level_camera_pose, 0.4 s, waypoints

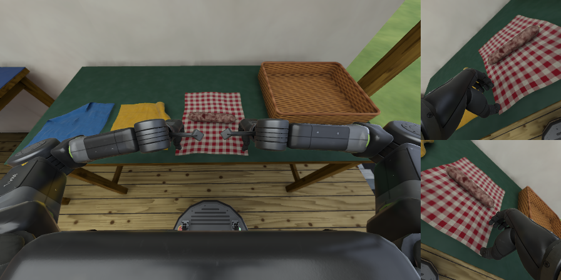R 127 468 287, 0 100 0, 0 0 100, 61, tips 15 9 124, 21 84 125, 4 85 125, -13 85 122, -27 86 110. L -118 468 284, 0 100 0, 0 0 -100, 43, tips 15 -18 125, 21 -76 125, 4 -76 125, -12 -77 122, -27 -79 109. Base. Head 0 54. Camera 1331, 0 85 52, 100 0 0
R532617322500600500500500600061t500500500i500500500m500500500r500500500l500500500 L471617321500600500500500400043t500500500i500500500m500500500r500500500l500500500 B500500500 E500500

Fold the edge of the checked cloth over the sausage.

R532626321499600500500500600046t500508500i500492500m500492500r500492500l500492500 L471626321500600499500499400043t500500499i500499500m500500501
